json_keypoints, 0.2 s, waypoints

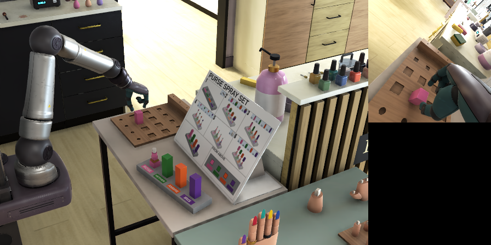R 528 264 87, 0 0 -100, 100 6 0, 25, tips 15 19 124, 15 74 125, 7 44 74, -10 41 66, -21 39 60. Base. Camera -84 -1344 1033, 39 76 -51, 89 -45 1
{"arm": {"points": [527.1, 264.3, 207.0, 505.1, 262.9, 86.9, 550.0, 265.5, 87.1], "thumb": [14.7, 19.1, 123.8], "index": [15.2, 74.5, 125.5], "middle": [6.7, 43.6, 73.9], "ring": [-9.5, 40.6, 65.5], "little": [-21.3, 39.4, 59.9]}, "base": [0.0, 0.0, 0.000]}

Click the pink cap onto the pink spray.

{"arm": {"points": [527.1, 263.4, 197.6, 504.5, 262.2, 77.6, 549.8, 264.9, 77.6], "thumb": [14.9, 18.9, 123.8], "index": [14.9, 74.7, 125.5], "middle": [6.7, 43.6, 74.0], "ring": [-9.5, 40.7, 65.0], "little": [-21.2, 39.1, 59.4]}, "base": [-0.1, 0.1, 0.000]}
